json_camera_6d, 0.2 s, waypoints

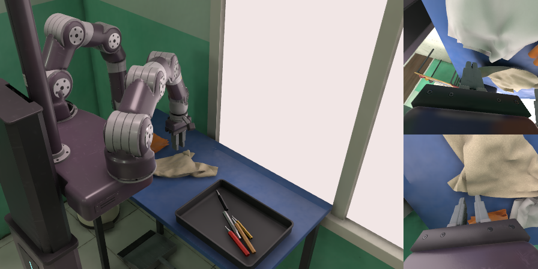R -93 41 1669, -3 84 55, -71 37 -60, 22. L -246 99 1570, 24 97 -1, 76 -18 62, 2. Base. Camera 1041, 1 -82 -58
{"right": {"position": [-0.093, 0.041, 1.669], "rotation": [0.707, 0.408, -0.578, -0.707, 0.368, -0.604], "gripper": 0.022}, "left": {"position": [-0.246, 0.099, 1.570], "rotation": [-0.602, 0.154, 0.784, 0.762, -0.183, 0.621], "gripper": 0.002}, "base": [0.000, 0.000, 0.000]}

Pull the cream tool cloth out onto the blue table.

{"right": {"position": [-0.093, 0.042, 1.670], "rotation": [0.707, 0.411, -0.576, -0.706, 0.370, -0.603], "gripper": 0.022}, "left": {"position": [-0.246, 0.099, 1.570], "rotation": [-0.602, 0.154, 0.784, 0.762, -0.182, 0.621], "gripper": 0.000}, "base": [0.000, 0.000, 0.000]}
